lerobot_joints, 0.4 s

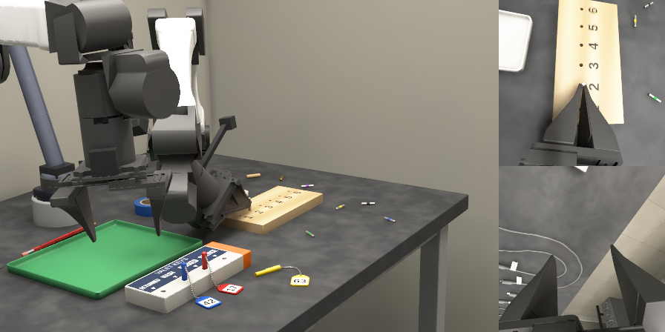R joints -2 27 62 85 91 51, 444 -285 154, 10 -3 -99, 80 60 6, 75. L joints 53 37 96 80 119 -35, 298 159 37, 11 67 -73, 99 -14 3, 4. Camera 1117 -959 495, -56 78 -27, 81 58 -3
{"right_j1.pos": -2.2, "right_j2.pos": 27.4, "right_j3.pos": 62.4, "right_j4.pos": 84.6, "right_j5.pos": 91.4, "right_j6.pos": 51.0, "right_grip.pos": 100, "left_j1.pos": 53.1, "left_j2.pos": 36.8, "left_j3.pos": 95.8, "left_j4.pos": 80.0, "left_j5.pos": 119.4, "left_j6.pos": -35.3, "left_grip.pos": 5}

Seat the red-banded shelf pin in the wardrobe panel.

{"right_j1.pos": -2.2, "right_j2.pos": 27.4, "right_j3.pos": 62.4, "right_j4.pos": 84.6, "right_j5.pos": 91.4, "right_j6.pos": 51.0, "right_grip.pos": 100, "left_j1.pos": 52.6, "left_j2.pos": 36.8, "left_j3.pos": 96.2, "left_j4.pos": 78.6, "left_j5.pos": 118.3, "left_j6.pos": -36.5, "left_grip.pos": 0}
